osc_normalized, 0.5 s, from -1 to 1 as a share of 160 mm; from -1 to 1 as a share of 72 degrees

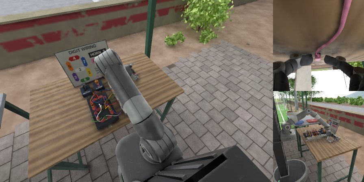R 709 -206 810, 5 -71 -70, 99 -3 11, 25, tips 0 -25 158, 30 125 157, 0 23 160, -30 124 158. Base. Head -26 53. Camera 6 125 1558, 54 -26 -80, -44 -90 0

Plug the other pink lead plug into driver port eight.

[-0.002, 0.001, -0.003, 0.000, 0.000, 0.000, 0.80, 0.000, 0.030, -0.004, 0.000, 0.000, 0.000, 0.000, -0.032, 0.000, 0.000, -0.010, 0.010, 0.000, 0.000, 0.000, 0.000, 0.000]
